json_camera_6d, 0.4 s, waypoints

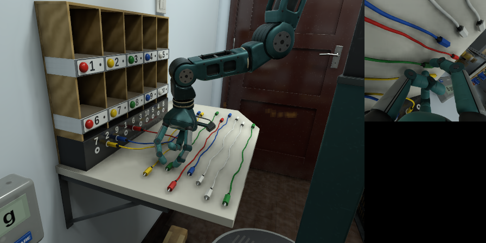R -29 108 672, -22 96 -15, -29 -22 -93, 30, tips 0 29 107, 17 10 152, -18 10 152. Base. Camera 353, 4 -94 -35
{"arm": {"position": [-0.029, 0.108, 0.672], "rotation": [0.929, 0.163, -0.331, -0.293, -0.217, -0.931], "gripper": 0.030, "thumb": [0.000, 0.029, 0.107], "index": [0.017, 0.010, 0.152], "middle": [-0.018, 0.010, 0.152]}, "base": [0.000, 0.000, 0.000]}

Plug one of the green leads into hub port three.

{"arm": {"position": [-0.030, 0.116, 0.675], "rotation": [0.929, 0.164, -0.332, -0.294, -0.217, -0.931], "gripper": 0.030, "thumb": [0.000, 0.029, 0.106], "index": [0.018, 0.010, 0.152], "middle": [-0.017, 0.010, 0.152]}, "base": [0.000, 0.000, -0.001]}
